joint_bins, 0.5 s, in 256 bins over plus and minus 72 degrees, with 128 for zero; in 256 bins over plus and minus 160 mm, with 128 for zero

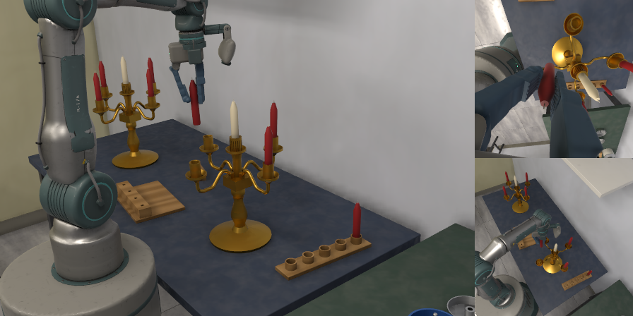R joints -15 -1 104 -2 77 135, 427 92 420, 0 -4 -100, 87 -50 2, 19. Torso joints 125. Base. Camera -385 -1073 841, 58 72 -39, 77 -64 -5

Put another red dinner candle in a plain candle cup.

120 145 121 128 119 136 0 128 128 128 128
